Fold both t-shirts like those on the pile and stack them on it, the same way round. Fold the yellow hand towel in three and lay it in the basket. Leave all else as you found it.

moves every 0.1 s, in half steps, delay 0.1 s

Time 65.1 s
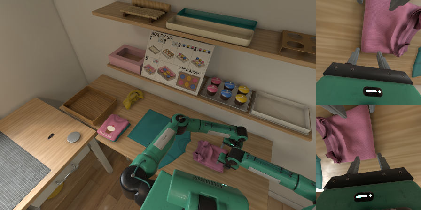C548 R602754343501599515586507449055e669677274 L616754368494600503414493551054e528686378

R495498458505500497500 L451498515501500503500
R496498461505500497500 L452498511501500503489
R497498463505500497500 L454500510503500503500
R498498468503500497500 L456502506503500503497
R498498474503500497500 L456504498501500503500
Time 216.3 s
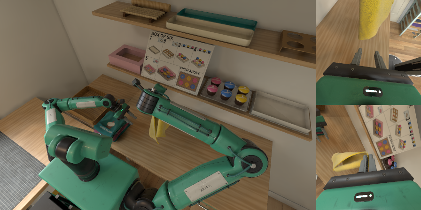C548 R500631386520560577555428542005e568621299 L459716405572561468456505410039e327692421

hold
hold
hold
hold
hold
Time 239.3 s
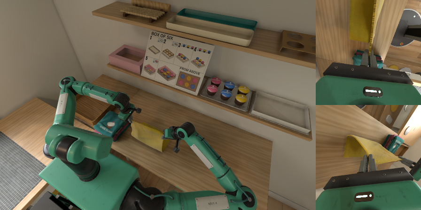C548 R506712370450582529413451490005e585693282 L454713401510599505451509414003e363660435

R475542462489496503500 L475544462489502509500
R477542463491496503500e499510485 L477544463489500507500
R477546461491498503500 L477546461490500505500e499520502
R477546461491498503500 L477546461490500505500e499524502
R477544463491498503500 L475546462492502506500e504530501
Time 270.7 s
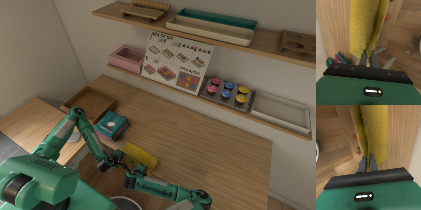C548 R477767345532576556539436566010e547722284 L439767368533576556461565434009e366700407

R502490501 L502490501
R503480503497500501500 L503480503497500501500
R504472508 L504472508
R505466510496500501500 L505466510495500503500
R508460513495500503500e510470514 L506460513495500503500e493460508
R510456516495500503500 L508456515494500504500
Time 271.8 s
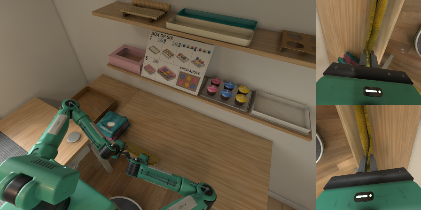C548 R481749353528583548542445572009e551711290 L443749376528583548458556428009e360684410

R513436536487500508500 L511436535487500508500
R513436538487500508500 L513436538487500508500
R512436540487500506500 L512436540487500508500
R511436542487500506500e498446531 L511434544487500508500e480452497
R511434544487500508500e501426530 L510434546487500508500e482454496
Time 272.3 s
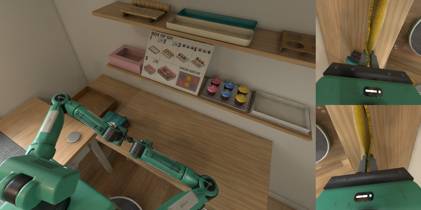C548 R485733363522590537546457578009e551701296 L446733386522590538454544422009e354671410

R510434546487500508500e499430529 L510434546487500508500
R511438544487500508500e493448527 L508436545487500508500
R510444541487500506500e491440527 L508442540487500508500
R509450537490500505500e490440524 L507450536489500507500
R508460528492500504500e492460516 L504462527492500504500
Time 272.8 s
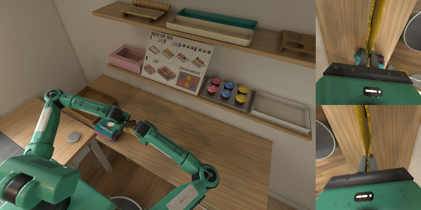C548 R487717375516595526548469582009e550684304 L449717398516595526452531418009e351661409

R504474518494500504500 L503472518495500503500
R502484507 L501484509
hold
hold
hold
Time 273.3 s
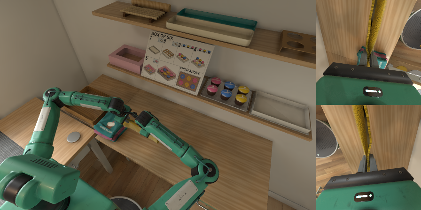C548 R488711380513596523549474583009e548678307 L450711403514596522451526417009e351659409

hold
hold
hold
hold
hold
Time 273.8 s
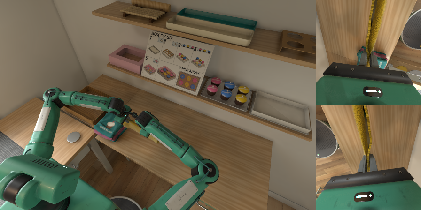C548 R488711380513596523549474583009e548678306 L450711403514596523451526417009e351659409

hold
hold
hold
hold
hold
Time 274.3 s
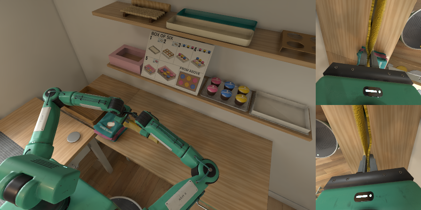C548 R488711380513596523549474583009e548678306 L450711403514596523451526417009e351659409

hold
hold
hold
hold
hold
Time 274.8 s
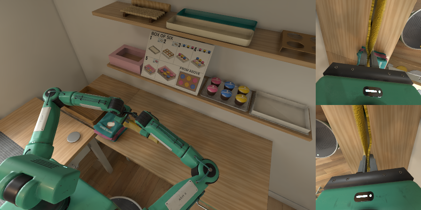C548 R488711380513596523549474583009e548678306 L450711403514596523451526417009e351659409

B501501503
B504502512
B508504526
R497500501 B513507540
B517510552
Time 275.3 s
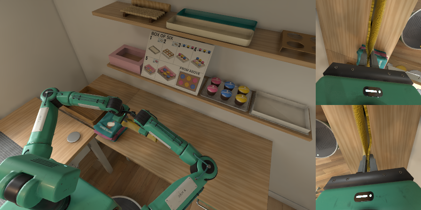C548 R485711384512596524546473585009e547678313 L445711405513596523454527415009e346659409

B520512562
B521514570
B523515575
B524515578
B524515579
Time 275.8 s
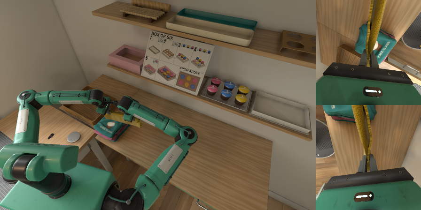C548 R454711412507597525526474593009e531678356 L411711423507596525474526407009e314659404

B523515576
B522513570
L499496496499498502500 B520512563
B516510553
B513508541
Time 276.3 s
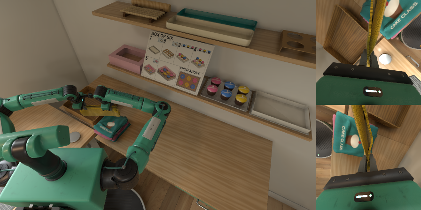C548 R412711433500597526501474597009e502678399 L368711433501597526499526403009e280659389

L501498496 B508504527
B504502513
hold
hold
L501498498500500500500
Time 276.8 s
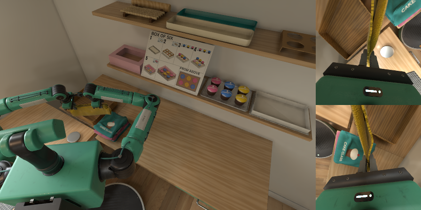C548 R398711437498597526493474596009e489678411 L354711434498597526508526404009e269659382

hold
hold
hold
hold
hold
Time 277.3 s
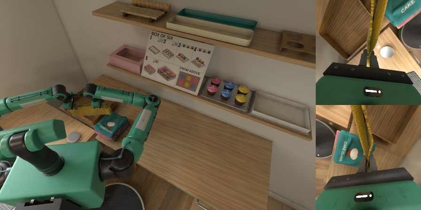C548 R398711437498597526493474596009e490678411 L354711434498597526508526404009e269659382

R501498498 L501498498
R501498498
hold
hold
hold
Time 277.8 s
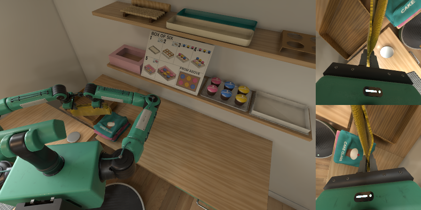C548 R398711437498597526493474596009e489678411 L354711434498597526508526404009e270659382

hold
hold
R495498509500504500500 L494498513500504500500
R489500520503508499500 L485498531502508501500
R484500528503510499500 L480498546502510501500
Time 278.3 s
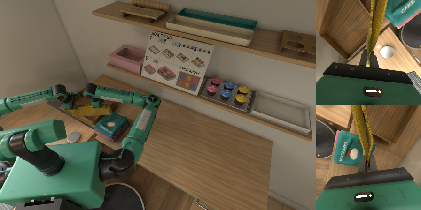C548 R398711438498597526494474596009e489678412 L354711435498597526507526404009e269659382

R482500534504510499500 L480498553504512499500
R483498539504512499500 L480498559504514499500
R481498538504514499500 L479498563506514500500
R482498542506516500500 L480498565506516502500e506506506
R481500544506516500500 L481500570506516500500e513502511
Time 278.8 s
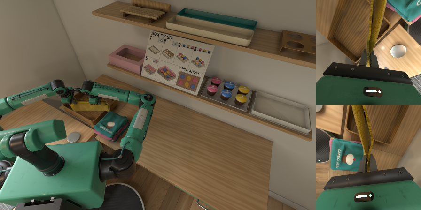C548 R393712447501596528504472596009e482677414 L348712449502596529496529404009e269662383

R482500547507516498500 L482500572506516500500e511508510
R480500548507518498500 L482500572508518501500
R482500549509518499500 L484500573508518501500
R485500546509518499500 L487500571506516500500
R487500544509516499500 L490500568507516498500
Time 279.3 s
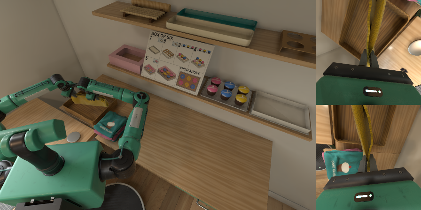C548 R387712459507594533517467593009e472676416 L344712467506594533483533407009e272664385

R490500543506516500500 L493500565509516499500
R491502541507516498500 L496502564509516499500e526510517
R491504541509516499500 L498504565509516499500
R492508544509516497500 L499506567509516499500
R493510546509516497500e457494503 L500510570509516499500
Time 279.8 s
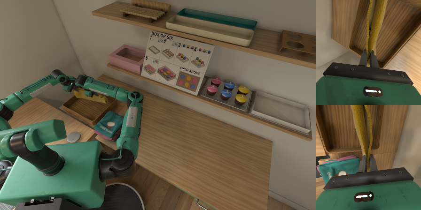C548 R383714471513592537529461588009e463676416 L341714485513592537471539412009e278667390

R495512547509516497500 L503512568509516497500
R496512545509516497500 L503514566509516497500
R498514544509516497500 L505516561509514497500
R501516540509514497500 L507516555509512497500
R506518534509510497500 L510516547509510497500
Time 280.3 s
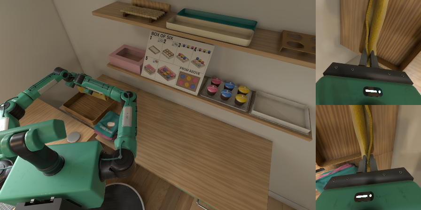C548 R381718483520589541539454580009e453675416 L342718502521589540461545420009e288672396

R510518528508508496500 L513518538507506498500
R513522523507506498500 L513522530507504498500
R514528521507504498500 L515526524507502498500
R515532520508502496500 L516532520507502498500e536518512
R515534518506502496500 L515534520507502498500
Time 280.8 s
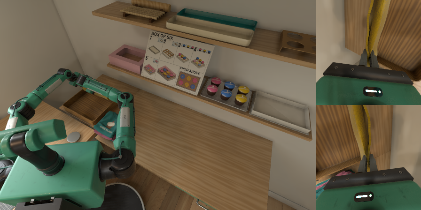C548 R383724491525586544542449575009e449678416 L344724513525586544458551425009e298678400

R514536515505502497500 L511534516507502498500
R513536513505502497500 L511534512505502497500
R509528509505502497500 L508526509
R507518504 L507518504503500499500
R504508501
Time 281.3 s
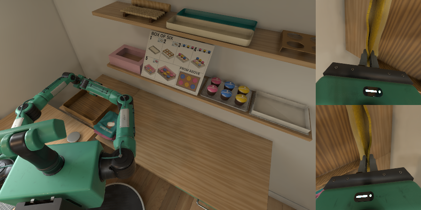C548 R386733495528584547541445573009e448682416 L347733517528584547458555428009e303682402

L501500498
R501498496
L501496496
R503498497
hold
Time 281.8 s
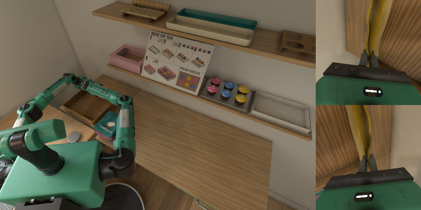C548 R386734496528583548541445572009e448683416 L347734518528583548459556428009e304683402

hold
hold
hold
hold
hold
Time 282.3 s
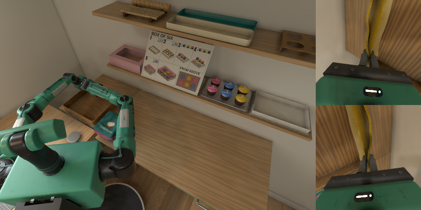C548 R386734496528583548541445572009e448683416 L347734518528583548458555428009e304683402

hold
hold
hold
hold
hold
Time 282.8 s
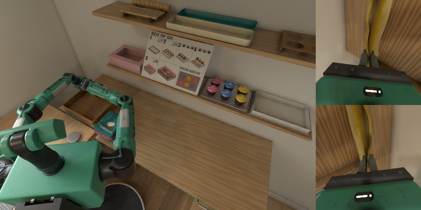C548 R386734496528583548541445572009e448683416 L347734518528583548459555428009e304683402

hold
hold
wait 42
R503508497503500499500 L501508496503500499500
R501520496 L499520496
R501528496504500499500 L499528496503500499500
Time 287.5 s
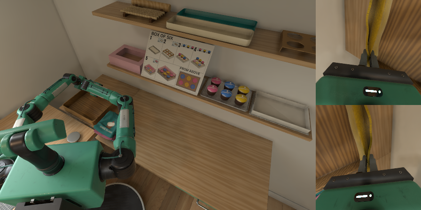C548 R386736496528583548541444572009e448684416 L348736518528583548459556428009e304684402

R501528496 L499528496
R500528494505502497500e491510497 L499526491504500499500
R497524489 L496522488
R493520483 L491520482504500499500
R492520479503500499500 L490520480
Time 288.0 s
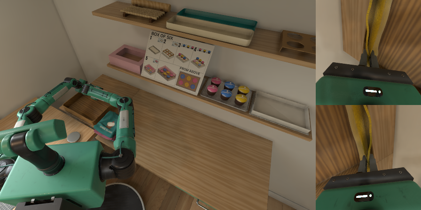C548 R385743494529581550541442570009e447687415 L347743517529581550459558429009e301689400

R492522479505500497500 L489520477503500497500e476510490
R490520478 L489518477503500497500e477514488
R490522478503500497500 L489520477e479516487
R490524478503500497500 L489522477503500499500e482518490
R490524478 L490524478504500499500e479516487
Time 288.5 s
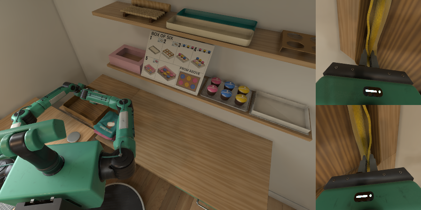C548 R382749489530580552539440569009e446690415 L344749511530580552460560431009e293692397

R490522478504502499500 L489522477505500497500
R490522478 L489522477
R490522478505500497500 L489520477503500499500
R491520476 L490518478504502499500
R491518476 L489518477
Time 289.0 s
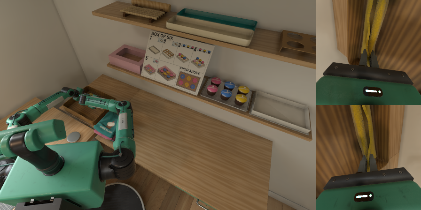C548 R379756484531578555539437567009e445694414 L341756506531578554461563432009e286695392

R491516476503500499500 L487518477503500499500
R489518475503500497500 L487516475503500499500
R489516475503502497500 L489514477503500499500
R492514479503502499500 L490512480503500499500
R495510484503500499500 L493510483503500499500
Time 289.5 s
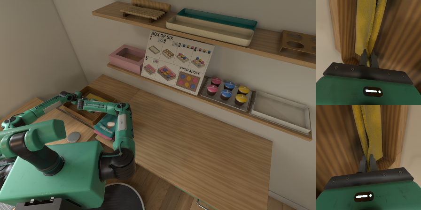C548 R375761478533576556538435566009e443697413 L337760501533576556462565434009e280698388

R497506489503500499500 L496506488
L498500493
hold
R503498497
hold
R503498497502500501510 L501496498502500501510
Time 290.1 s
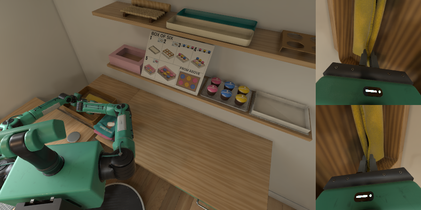C548 R374762476533576556538435566009e442699412 L336762499533576556462565434009e277699386

R502500494500500500507 L499500496499500502507
R500502494497500501500 L498502493497500501503
R497504491494500504505 L499502491495500503500
R497502491492500506508 L497502491492500504506
R497502489489500507500 L498502487489500507500
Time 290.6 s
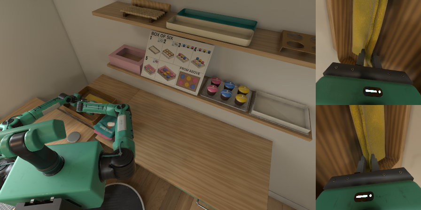C548 R374763476532577555539437567020e442699412 L335763498532577555461564433021e277699386

R496502486487500508503 L497500484487500508503
R493502483484500510500 L496500482484500511500
R492500480482500511503 L492500480481500513503
R490498480481500513500 L490500478481500513500
R490498478481500513500 L490498478481500513500e520482517
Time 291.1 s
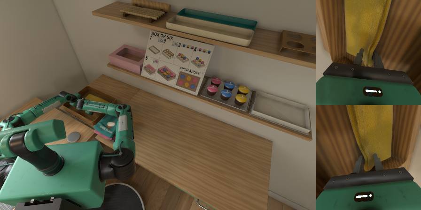C548 R372764472526586544543449574031e443700412 L334764494526586544457551426030e279696388

R490496478482500511500 L491498476482500511500e518482516
R490496478482500511500 L490494478482500511500
R490496480484500511500 L489496477482500511500
R490496480484500510503 L490494480484500510504
R492496480485500508500 L492496480484500510500
